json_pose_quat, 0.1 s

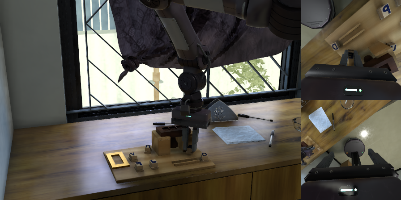R 441 53 388, 0 0 -100, 0 -100 0, 110. L 350 459 41, -1 1 -100, 17 99 1, 17. Base. Camera -669 329 491, 93 23 -28, 24 -97 -1
{"right": {"position": [0.441, 0.053, 0.388], "rotation": [0.001, 1.000, 0.002, -0.001], "gripper": 0.110}, "left": {"position": [0.350, 0.459, 0.041], "rotation": [0.004, -0.084, -0.996, -0.004], "gripper": 0.017}, "base": [0.000, 0.000, 0.000]}

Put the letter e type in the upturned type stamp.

{"left": {"position": [0.347, 0.457, 0.070], "rotation": [0.009, -0.238, -0.971, -0.019], "gripper": 0.000}}
